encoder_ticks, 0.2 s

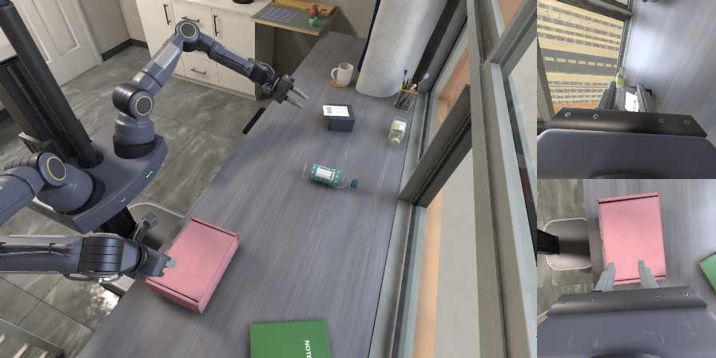R joints 54 51 75 85 -44 77 -69, 510 -243 173, 4 46 -89, 100 -1 4, 40. L joints 78 48 52 77 -134 -18 -14, 594 593 171, 94 -1 -33, -33 -12 -94, 36. Torso joints 475. Base. Camera 873 -464 891, -24 62 -75, 91 40 4
2659,2630,2903,3014,1552,2925,1268,40,2940,2596,2643,2924,522,1845,1891,36,475,0,0,2048

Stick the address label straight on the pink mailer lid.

2663,2660,2907,2960,1575,2955,1229,40,2929,2640,2649,2836,532,1871,1849,36,475,0,0,2048
